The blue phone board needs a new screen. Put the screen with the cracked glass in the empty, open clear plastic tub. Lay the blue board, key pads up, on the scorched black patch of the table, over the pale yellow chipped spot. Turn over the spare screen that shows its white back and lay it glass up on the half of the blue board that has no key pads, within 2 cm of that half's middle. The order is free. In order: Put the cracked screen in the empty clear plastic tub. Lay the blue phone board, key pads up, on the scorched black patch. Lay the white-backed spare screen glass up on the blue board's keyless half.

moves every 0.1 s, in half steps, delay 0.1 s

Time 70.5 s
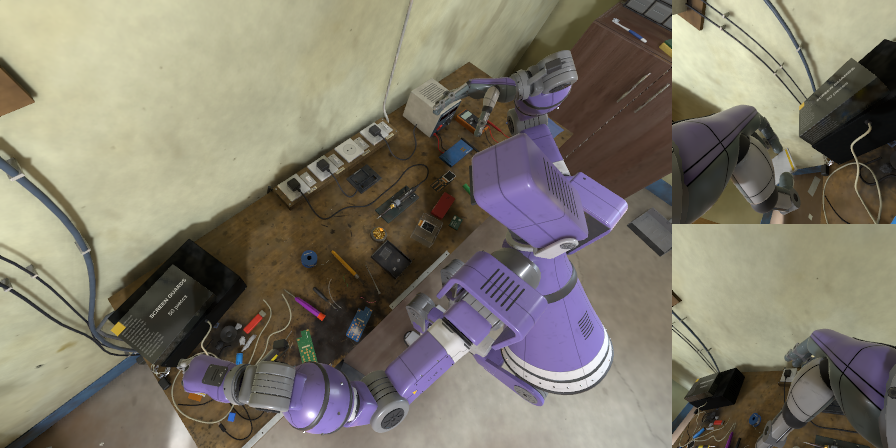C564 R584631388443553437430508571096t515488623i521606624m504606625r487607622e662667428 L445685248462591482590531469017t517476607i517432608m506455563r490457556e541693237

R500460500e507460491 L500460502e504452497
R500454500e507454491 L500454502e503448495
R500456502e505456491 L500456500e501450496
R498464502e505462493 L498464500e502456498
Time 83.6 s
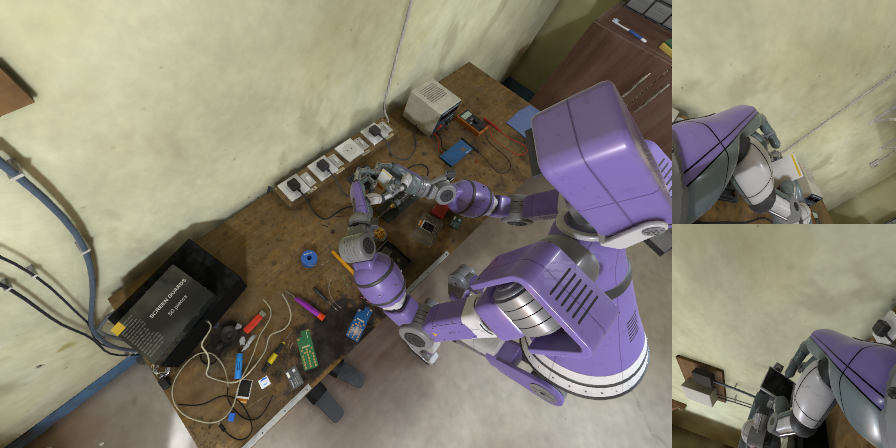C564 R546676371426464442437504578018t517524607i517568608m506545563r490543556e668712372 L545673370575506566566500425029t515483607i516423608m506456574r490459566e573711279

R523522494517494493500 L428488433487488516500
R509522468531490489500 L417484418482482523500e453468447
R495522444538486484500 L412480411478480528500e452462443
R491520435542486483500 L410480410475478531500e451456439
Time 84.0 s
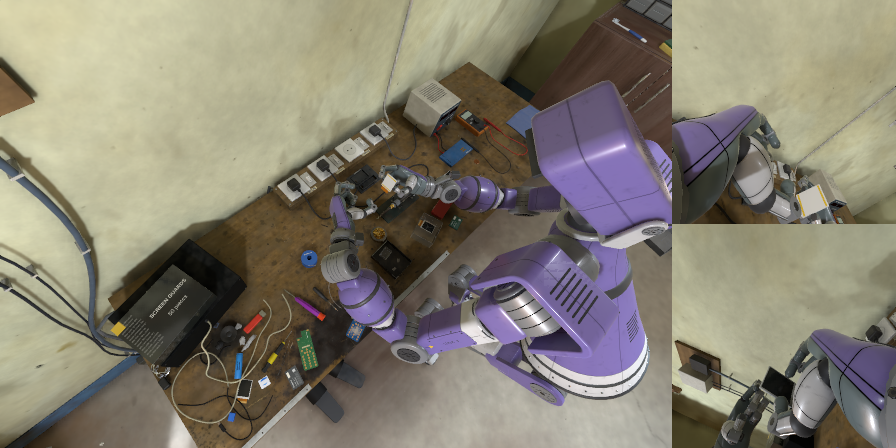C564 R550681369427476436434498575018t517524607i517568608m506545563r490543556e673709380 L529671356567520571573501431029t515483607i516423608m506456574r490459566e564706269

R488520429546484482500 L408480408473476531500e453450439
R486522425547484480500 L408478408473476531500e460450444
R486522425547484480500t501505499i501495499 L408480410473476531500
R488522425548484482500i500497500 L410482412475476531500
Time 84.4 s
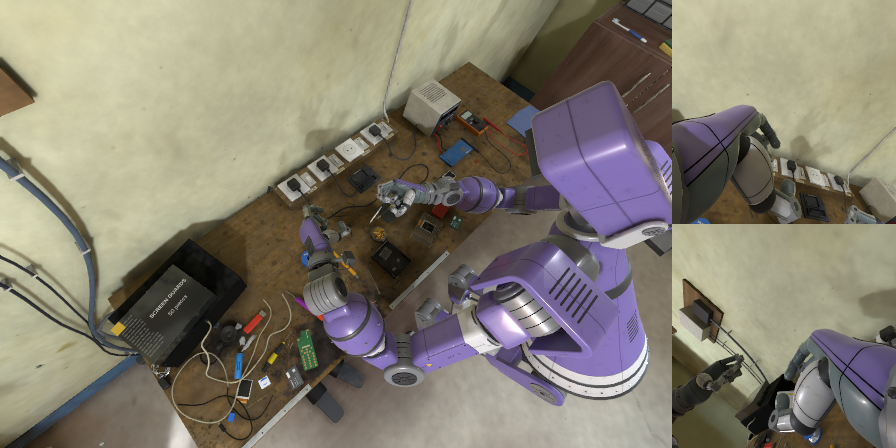C564 R548687354434508425425484564010t517528605i518562606m506545563r490543556e669709379 L509667336547547575583506444029t515483607i516423608m506456574r490459566e555696256

R487522423547484480500t500501501i500498502m500499511r500497510 L408480408475476533500
R489516437538488484500t500502501i500498502 L425486427478482526500
R495508468t500504501i500497502 L462494464488490512500
R499502494506498497500t500504500i500496500
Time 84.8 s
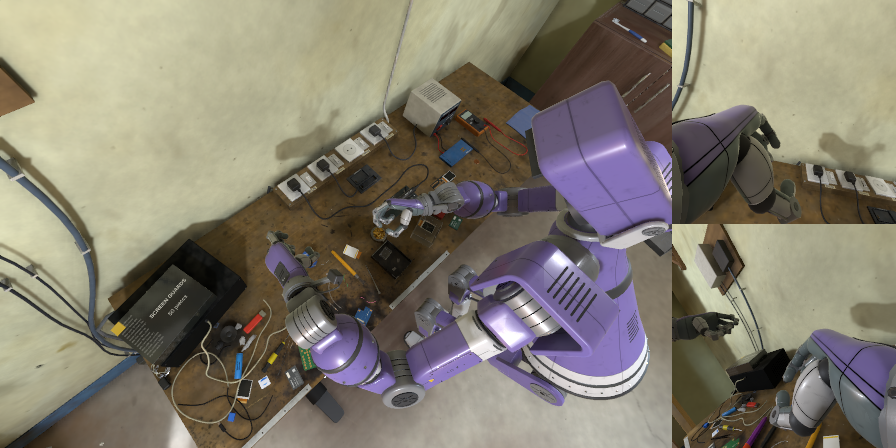C564 R546693338445540427417475549005t518531606i518559607m506543572r490540564e661709377 L490664317523568570588515456029t515483607i516423608m506456574r490459566e549686247

Rt500504500i501495500
Rt500503500i501495500
Rt500503500i501495500 L500500500
Rt500503500
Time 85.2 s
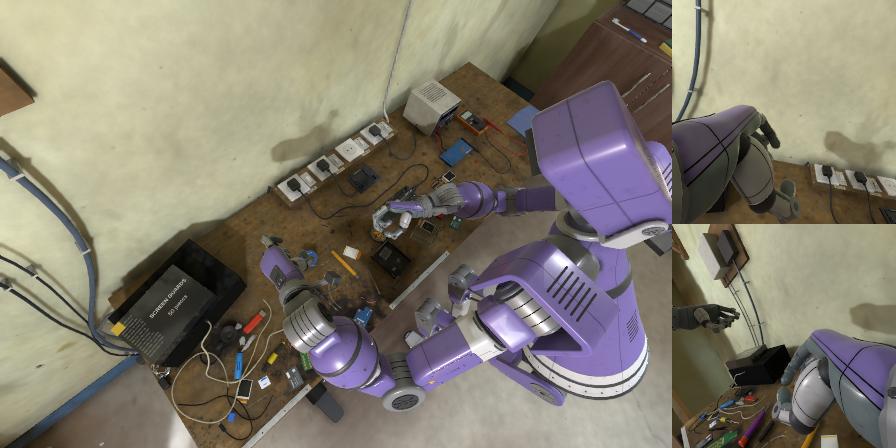C564 R546693338446543427416475548000t518536606i519554608m506544574r490540566e660708378 L489664316521569569589516457029t515483607i516423608m506456574r490459566e549686247

R498500500502498502500t500498500i499507500
R496506501511490502500t500491500i498514500
R492510501521482505500t499486500i497518500
R488514504530476507500i498514500
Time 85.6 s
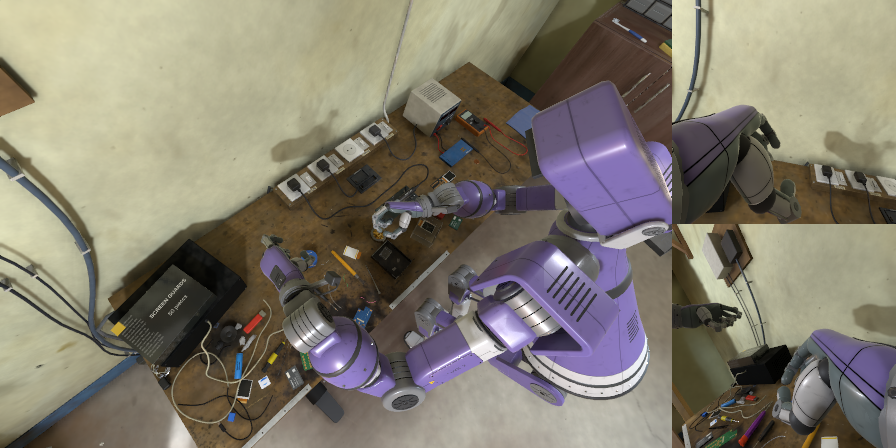C564 R546694337448545427415473544002t518534606i519559608m506544574r490540566e659707380 L489664316521569569589516457029t515483607i516423608m506456574r490459566e549685247

R485516505534470509500t499492501
R485520505538464508500t500496500
R483520505542462509500
R483520505544462511500
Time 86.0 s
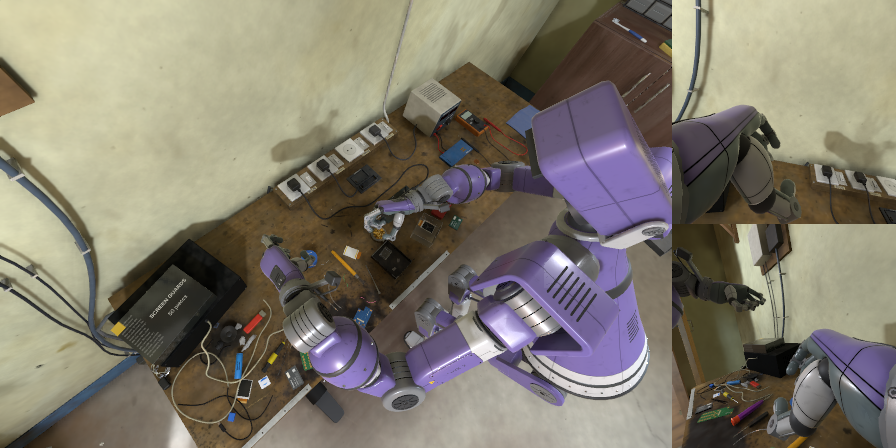C564 R543698338460559430410460517021t517522607i517573608m506544574r490540566e652693396 L489664316521569569589516457029t515483607i516423608m506456574r490459566e549685247

R483520507544462511500e440400544
R483522507544462509500e448434515
R484522503544462509500
R486520498544460511500
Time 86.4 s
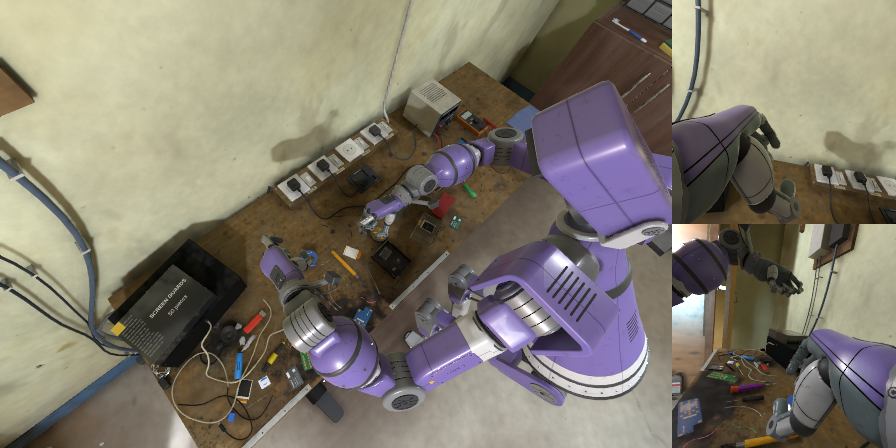C564 R540703340473578443414454478022t517521607i517573608m506544574r490540566e640674406 L489664316521569569589516457029t515483607i516423608m506456574r490459566e549685247

R486522498544460511500
R484522501544462511500
R484522501544462511500
R486526500546460509500
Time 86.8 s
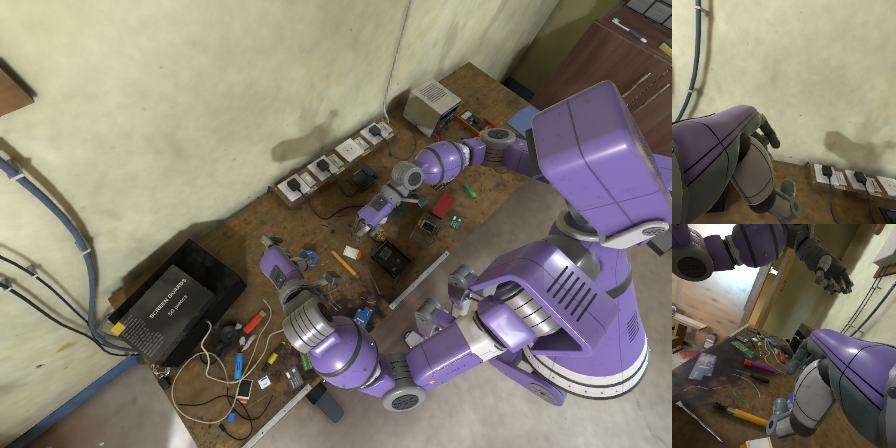C564 R537708340479591464430460441022t517521607i517573608m506544574r490540566e631671401 L489664316521569569589516457029t515483607i516423608m506456574r490459566e549685247

R486532500546462507500
R484546501543462505500
R486562500538464500500e448486454
R490572500527474491500
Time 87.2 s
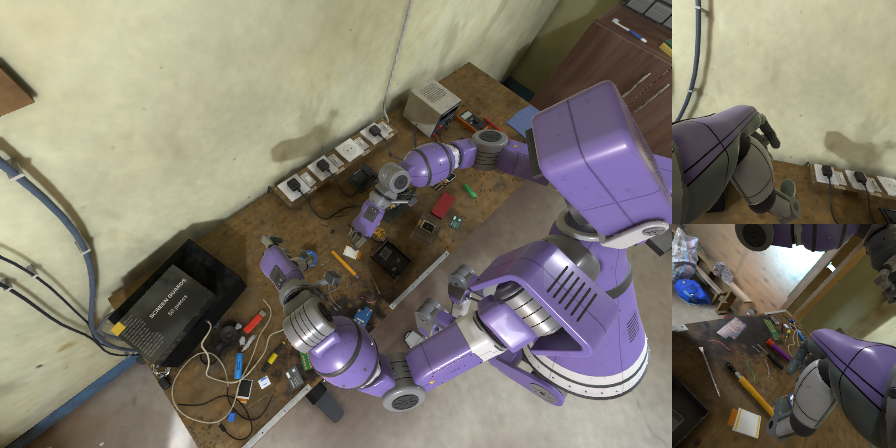C564 R534716341481597489453481414022t517521607i517573608m506544574r490540566e621667394 L489664316521569569589516457029t515483607i516423608m506456574r490459566e549685247

R492574499516486485500
R496568499508494485500
R498550500504498487500
R498528500
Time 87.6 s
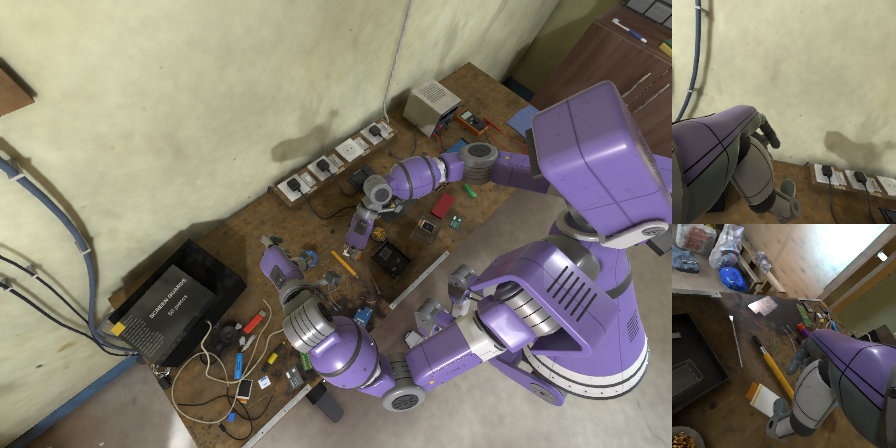C564 R532732342490599500465497407022t517521607i517573608m506544574r490540566e612669382 L489664316521569569589516457029t515483607i516423608m506456574r490459566e549685247

hold
hold
hold
R502510500
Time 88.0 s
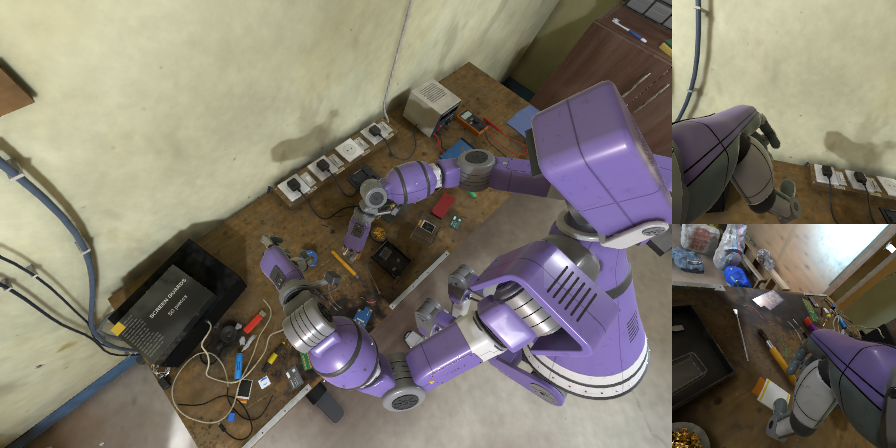C564 R532735342493600501465498406022t517521607i517573608m506544574r490540566e611670379 L489664316521569569589516457029t515483607i516423608m506456574r490459566e549685247

R502520498
R502524498
R502520498
R500518500
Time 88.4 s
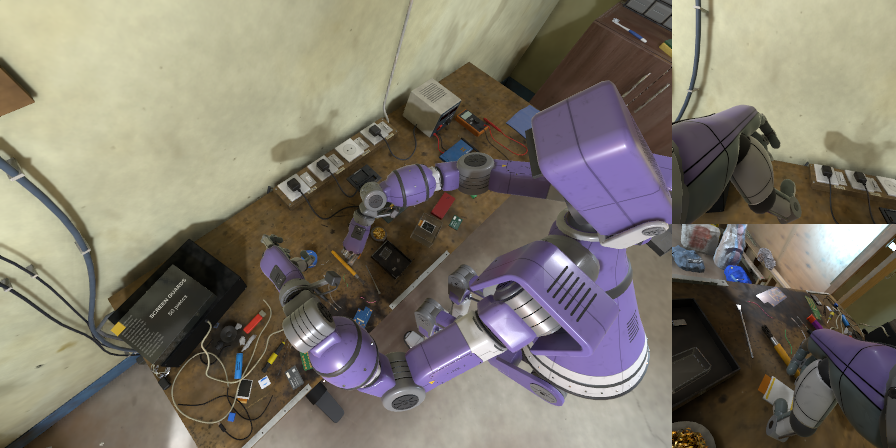C564 R533739342493600501465498406022t517521607i517573608m506544574r490540566e611672377 L489664316521569569589516457029t515483607i516423608m506456574r490459566e549685247

R500518500
R500516500
R500512500
R500506500
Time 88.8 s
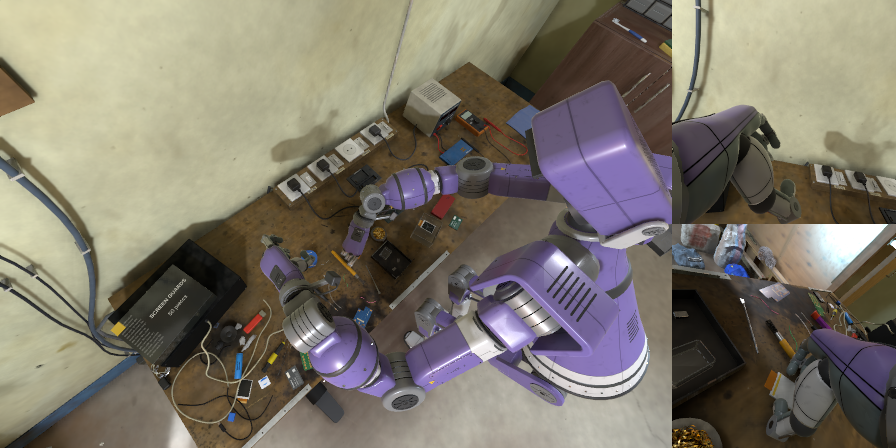C564 R533742342493600501465498406022t517521607i517573608m506544574r490540566e611673375 L489664316521569569589516457029t515483607i516423608m506456574r490459566e549685247

hold
R500502500
hold
Rt500503500i500497500
Rt500505500i500495500
Ri501495500
Rt500503500i500495500
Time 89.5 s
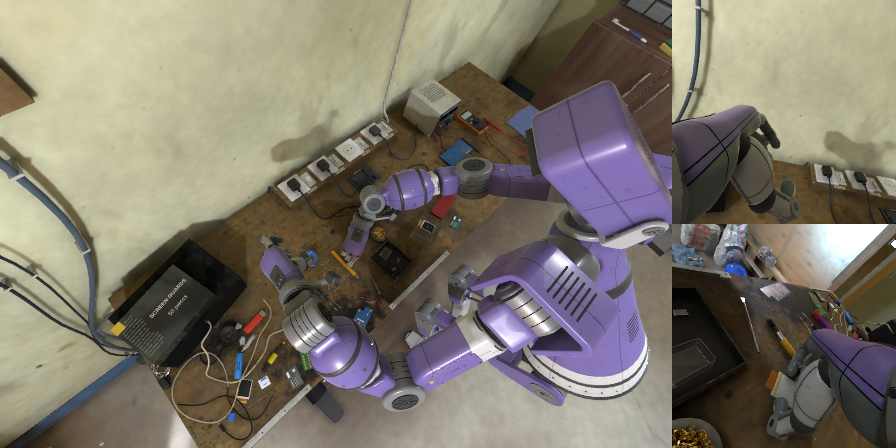C564 R533743341493600501465498406018t517524607i517570608m506544574r490540566e611674375 L489664316521569569589516457029t515483607i516423608m506456574r490459566e549685247

Rt499499499i500498499
Rt500502498i501496498m500500498r500500498
Rt500503498m500500497r500500497
Rt501505499i501496499m500500497
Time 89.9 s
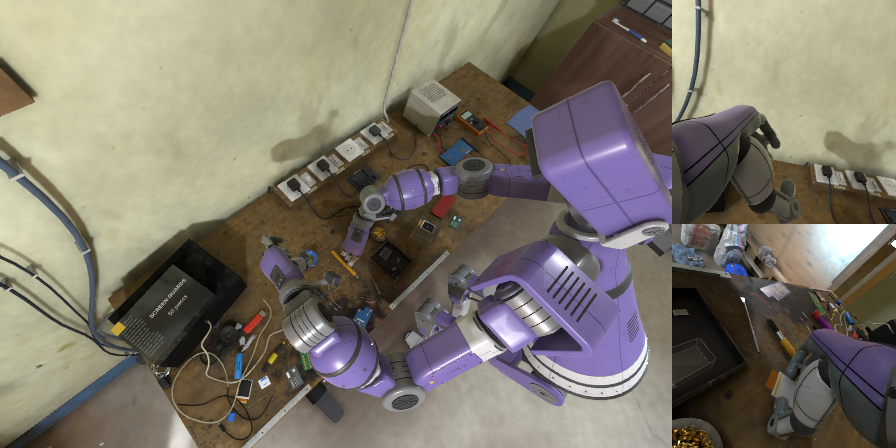C564 R533743341493600501465498406018t517523606i517568607m506544573r490540565e611674375 L489664316521569569589516457029t515483607i516423608m506456574r490459566e549685247

Rm500500497r500500497
Ri500495499m500500497r500500497
Rm500500497
Rm500500497r500501497 L500502500
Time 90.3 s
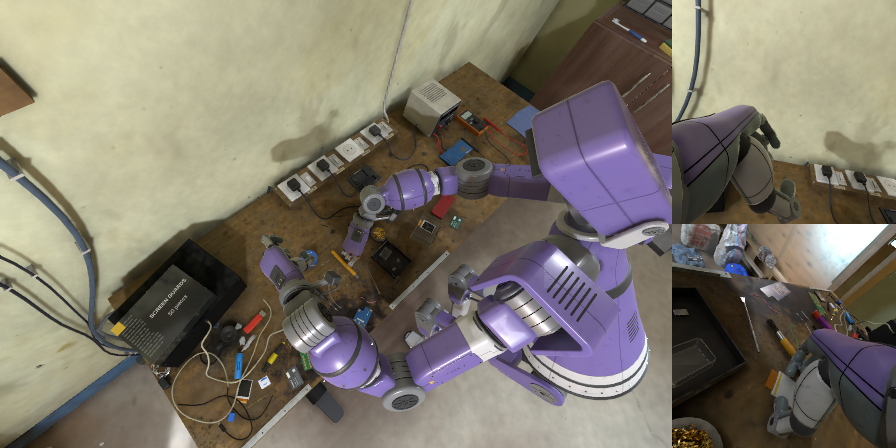C564 R533743341493600501465498406017t517524607i517569608m506544569r490540561e611674375 L489664316521569569589516457029t515483607i516423608m506456574r490459566e549685247

R500500500 L506506501504500497500
R500498500i501495498m500500497r500501497 L512512502505500495500
R500494500 L517516503507500495500
R500492500 L519518503509500494500
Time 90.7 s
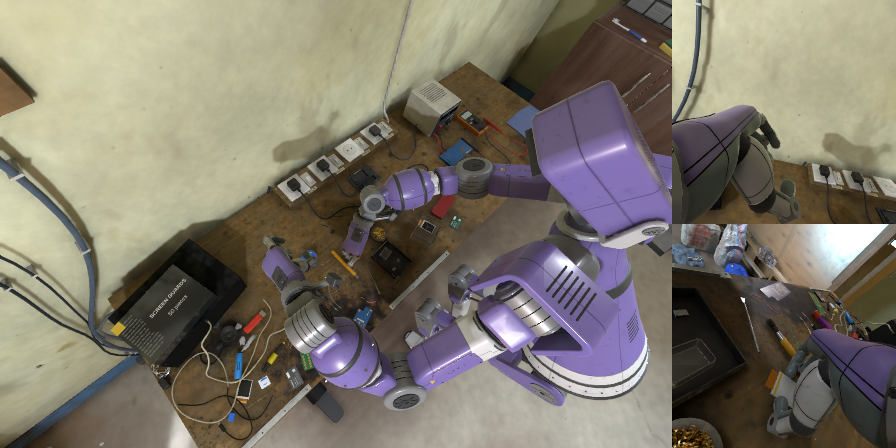C564 R533743341493600501465499406017t517524607i517568608m506544566r490541558e611674375 L490666316522567571589515457029t515483607i516423608m506456574r490459566e551687247

R500488500m500501498r500501499 L523522504511500492500
R500480500 L523526506511500492500
R500468500 L525526506513500492500
R500454500498500498500e500474524 L529528505514500489500
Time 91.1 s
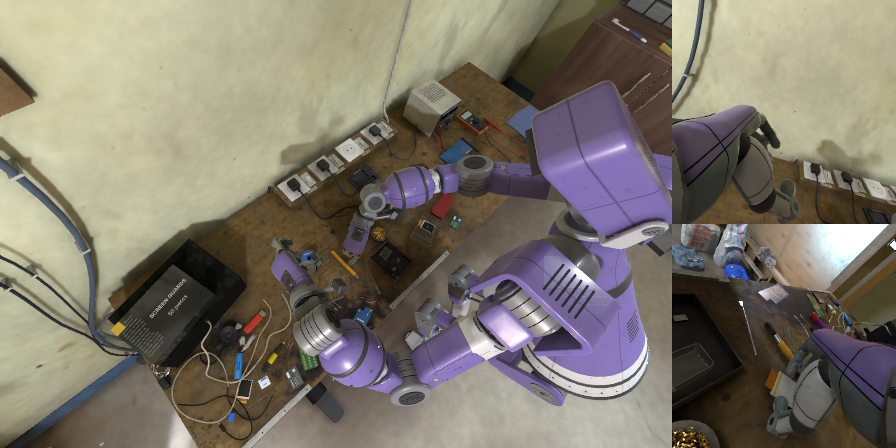C564 R533740341493600501465499406018t517524607i517568608m506545563r490542556e611673377 L495670318525561575590514459029t515483607i516423608m506456574r490459566e556693249

R501438504491504495500e501470528 L532530507514500488500
R499424506483512493500e505472532 L534534507516500487500
R500430510472520488500 L536534506516502489500
R502446512465526484500 L536534508516502489500
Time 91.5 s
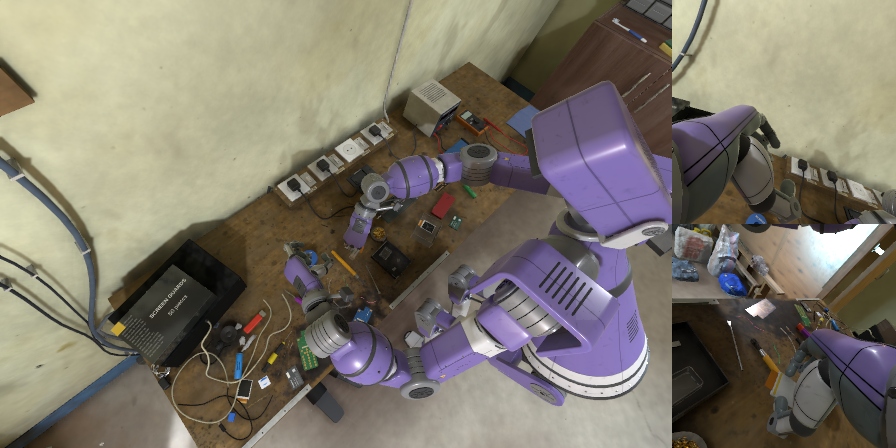C564 R533727342495600495461494408018t517524607i517568608m506545563r490542556e612667383 L502676319530549582591511460029t515483607i516423608m506456574r490459566e565701251

R502462514461530482500 L534534509516500487500
R503472516459530483500e520506523 L536536508516500487500
R504476513459530483500e522512521 L536536508516500487500
R502478514459530483500 L536536508516500487500
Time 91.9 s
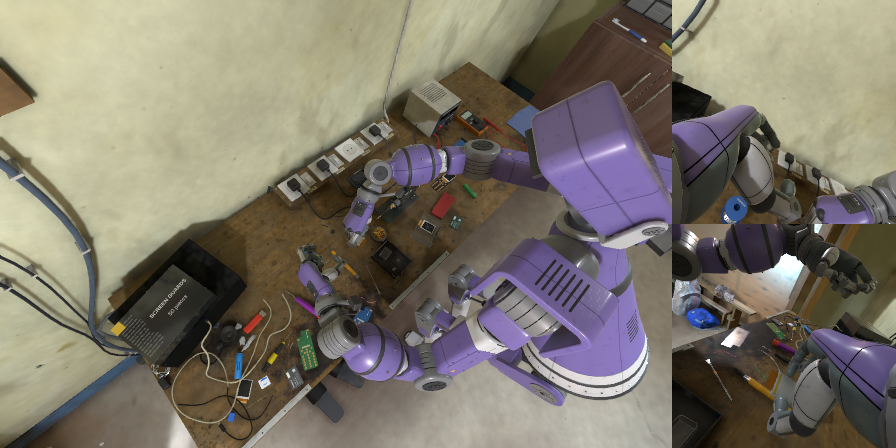C564 R534718343504595468441476423018t517524607i517568608m506545563r490542556e615668388 L509683321534536587592508461029t515483607i516423608m506456574r490459566e577708255

R504480513459530483500 L536534508516502489500
R504480513461530482500 L536536508516502489500
R506478513461530482500 L536534510516500487500e554514509
R506480511459530483500 L537534514516500487500e552506495
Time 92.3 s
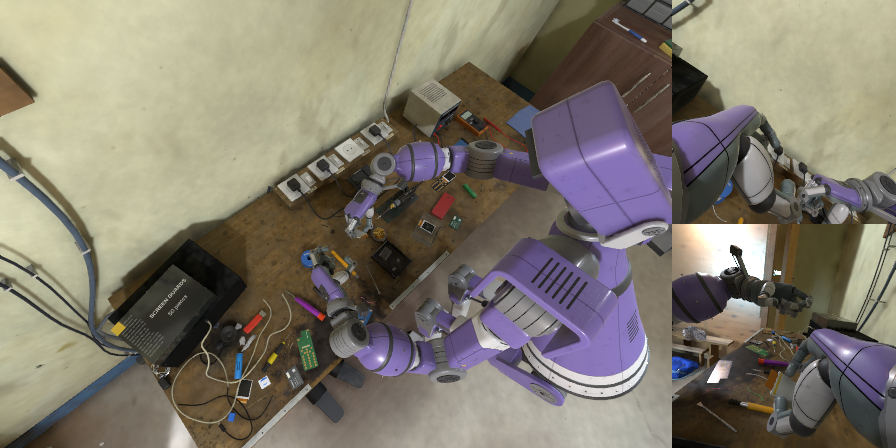C564 R534712346505580441422466447018t517524607i517568608m506545563r490542556e621673391 L517690323536522590592505462029t515483607i516423608m506456574r490459566e589713259

R506480511459530485500 L536530518514500489500e547500488
R506480511459530483500 L534528523512500490500e542498487
R506482511461530482500 L533522529509500492500e532498487
R506482511461532482500 L532520533507500495500e526498488
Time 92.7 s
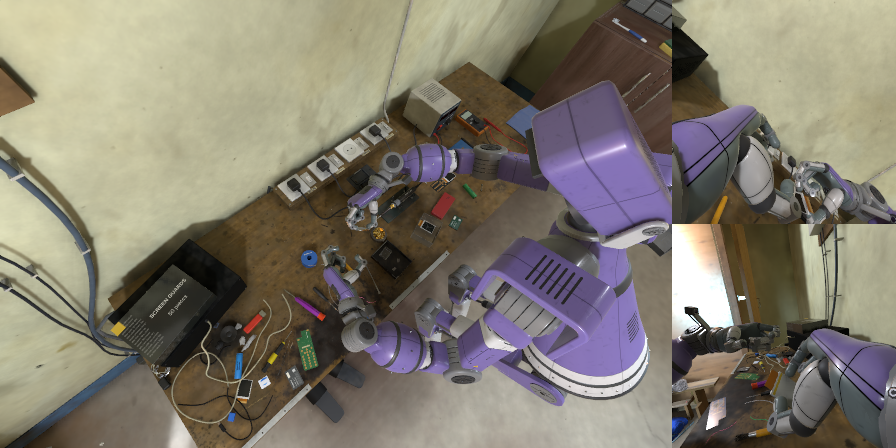C564 R535707347499559419409466476018t517524607i517568608m506545563r490542556e630680394 L525696327537509592593501462029t515483607i516423608m506456574r490459566e599713258

R508480509459530483500 L528514536506500497500e516496487
R508480509459530483500 L524510536506500497500e508494485
R508480509459530485500 L518504536e499492482
R508480509461530484500 L516502534e493492481
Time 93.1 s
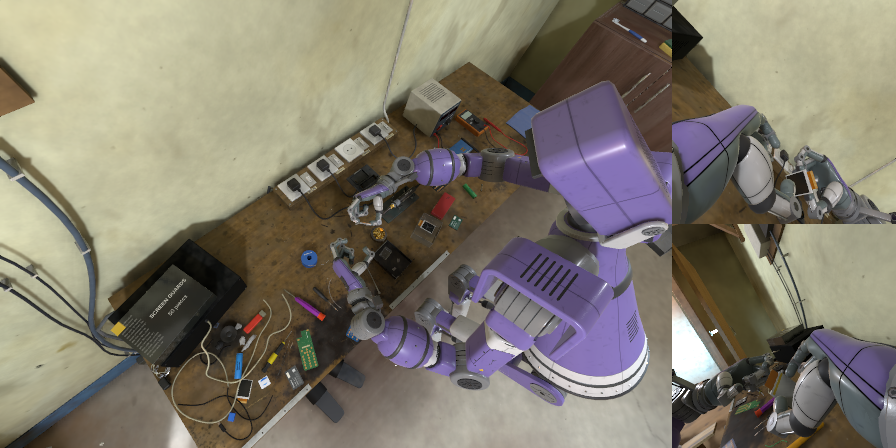C564 R536702349485534407403476507018t517524607i517568608m506545563r490542556e640686397 L531699335538504593593500462029t515483607i516423608m506456574r490459566e603713255

R507482507463528484500 L513502532e488492480
R509484505467524485500 L513502528e487492480
R507488503474520490500 L510502525
R505490503478516491500 L510502523
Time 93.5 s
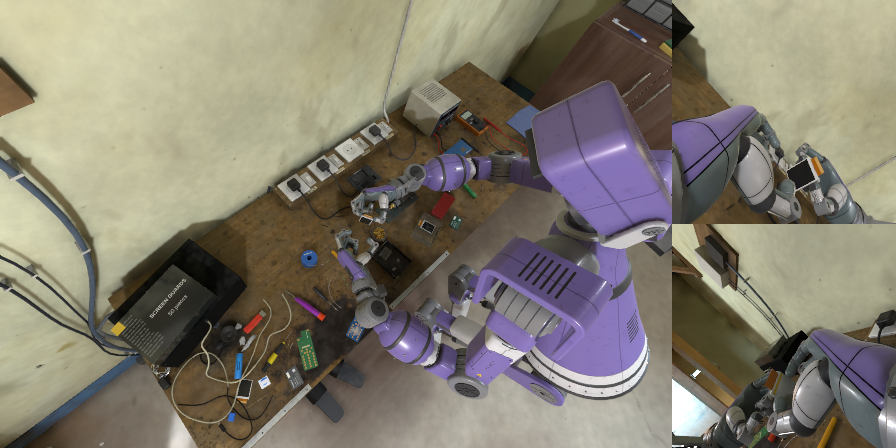C564 R537697350469511406405493531018t517524607i517568608m506545563r490542556e648689399 L534699342538503593593500462029t515483607i516423608m506456574r490459566e601711250

R502494500487508496500 L509500519
R500498500 L507500515
R500500500500500500500 L504500510
hold
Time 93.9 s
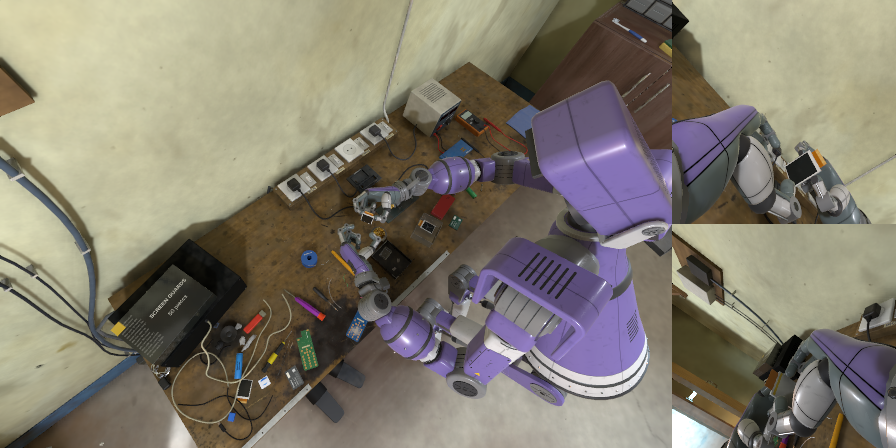C564 R537695351462503408408500538018t517524607i517568608m506545563r490542556e651691399 L535699346538503593593500462029t515483607i516423608m506456574r490459566e601712252

hold
hold
L504498513498504498500t501497499i500501500
L511496527496508499500t501496499i500503499m500500499r500500499
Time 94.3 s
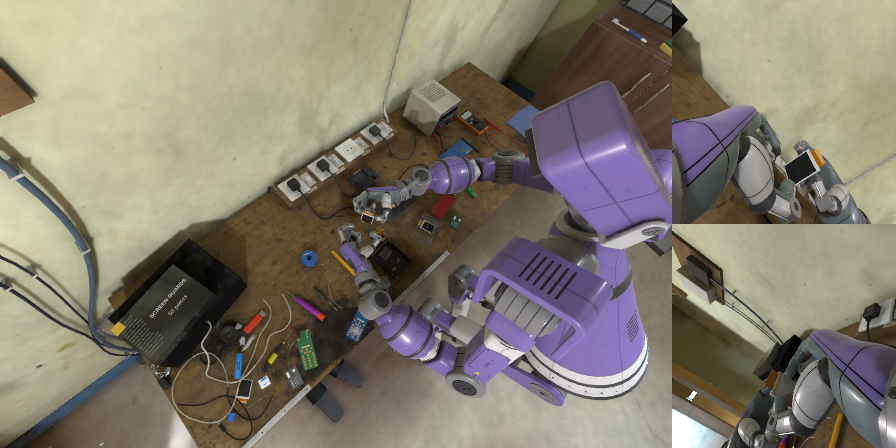C564 R538695351462503408408500538018t517524607i517568608m506545563r490542556e651690399 L536699347538503592593500462029t515483607i516423608m506456574r490459566e601712252

L513496530496506499500t501497499i500502500m500499500r500500501
L512500524t500499500i500501500m499500500
L509500517t500497500i500503500m500500498r500500499
Lt500501500i500501500m500501500r500501500
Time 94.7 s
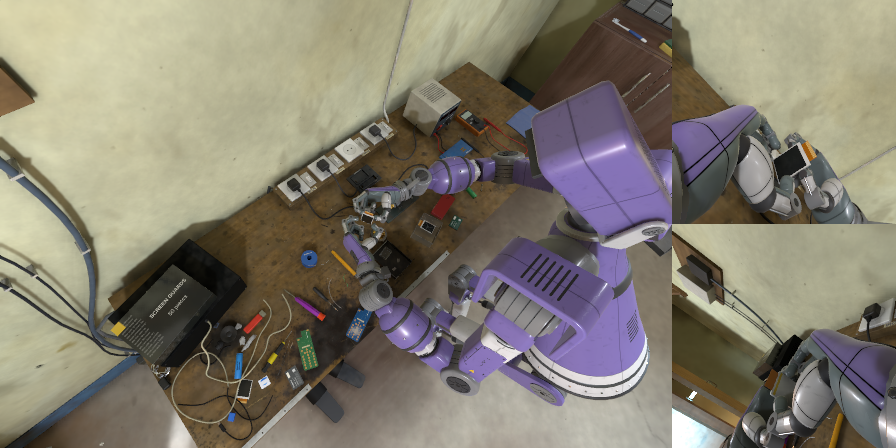C564 R538695351462503408408500538018t517524607i517568608m506545563r490542556e651690399 L538699352541505591591498459024t516480606i516425607m506456574r490459566e598712253

Lt500499499i500503499m501500499r500500499
Lt500502500i500501500m500500501r500500501
Lt501500500i500502500m500500501
L500500500500496500500t500501500i500500501
L500500500500494500500t500497500i500503500m500500499r500500498
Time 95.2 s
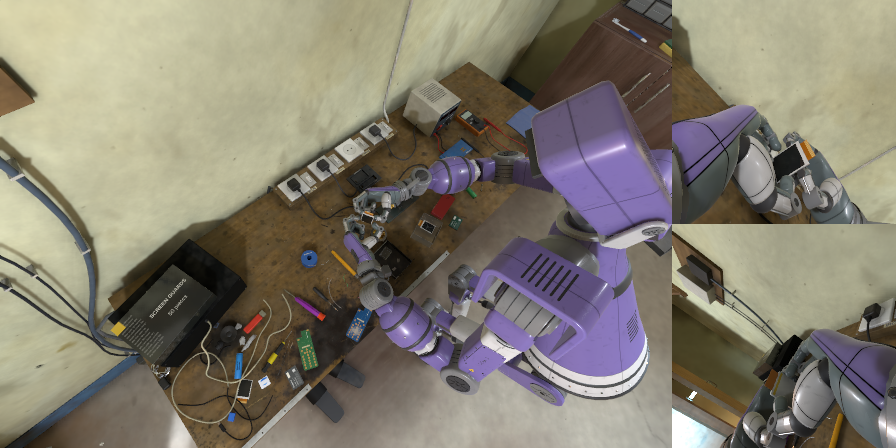C564 R538695351462503408408500538018t517524607i517568608m506545563r490542556e651690399 L538699353541505591591498459022t517480606i517428607m506457574r490460566e598712254

L502500502500494500500t500499500i500500501m500500501r500501500
Lt500497500i500502499m500500499r500500499
L500500500t500499500i500499500m500500501r500500501
Li500499500
